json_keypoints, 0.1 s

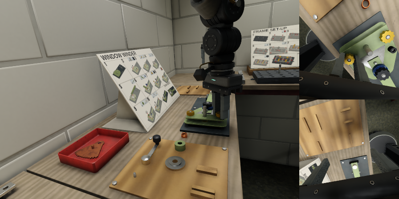R 484 -323 1033, 0 0 -100, -98 -20 0, 100. L 361 50 914, 0 0 -100, 81 -58 0, 22. Base. Camera 235 549 1126, 59 -75 -29, -80 -59 -11
{"right": {"points": [484.5, -323.5, 1152.7, 543.3, -310.8, 1032.8, 425.6, -335.2, 1032.7]}, "left": {"points": [361.7, 50.1, 1034.3, 378.7, 37.8, 914.2, 344.2, 62.3, 914.3]}, "base": [0.0, 0.0, 0.000]}

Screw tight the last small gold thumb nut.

{"right": {"points": [484.4, -323.3, 1152.7, 543.3, -310.7, 1032.7, 425.6, -335.1, 1032.6]}, "left": {"points": [362.7, 50.5, 1034.2, 366.7, 41.4, 914.2, 358.1, 59.8, 914.2]}}
